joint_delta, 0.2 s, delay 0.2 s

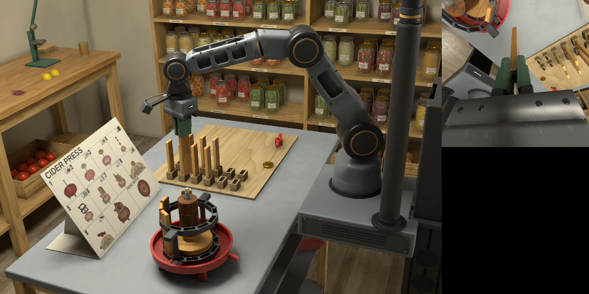R joints -25 25 78 0 78 141, 515 210 347, 0 -1 -100, 89 -45 0, 9. Torso joints 591. Base. Camera -177 1420 971, 39 -81 -44, -91 -41 -5

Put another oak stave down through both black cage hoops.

R418575390506531615498 B500500500
